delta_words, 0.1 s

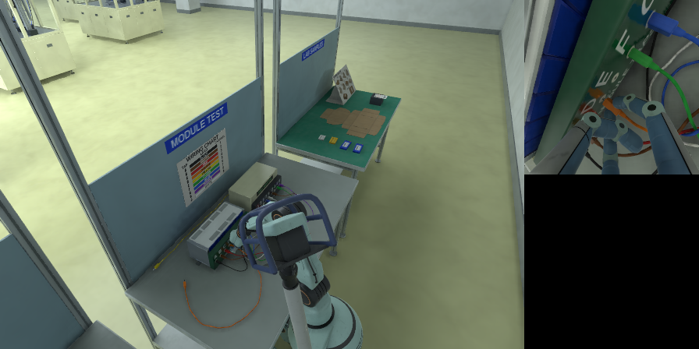R -173 1289 1063, -39 89 23, 77 45 -45, 18, tips 0 28 100, 12 4 144, -10 3 143. Base. Camera 1350, -1 61 79, 100 1 0

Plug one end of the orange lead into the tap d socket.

R left 7 up 1 away 4 tipaway 0 close 15t500500500i484496491m516496491 B500500500
